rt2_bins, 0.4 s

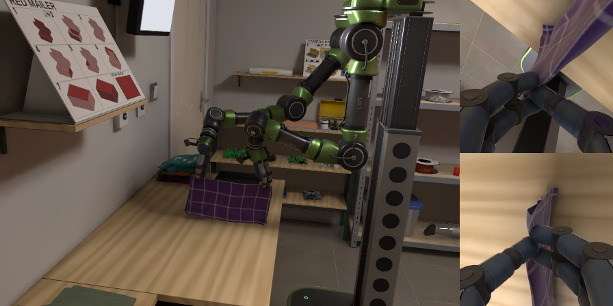R 613 218 166, 13 26 -96, 7 -96 -25, 0, tips 0 -7 145, 12 4 146, -12 3 146. L 361 214 161, -34 8 -94, 49 -83 -26, 0, tips 0 3 144, 12 -6 147, -12 0 145. Base. Camera 249 1693 678, 16 -95 -27, -98 -18 4

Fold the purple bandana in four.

0 128 106 119 139 129 127 255 128 128 128 128 128 128 128 128 128 128 106 119 144 130 123 255 128 128 128 128 128 128 128 128 128 128 128 128
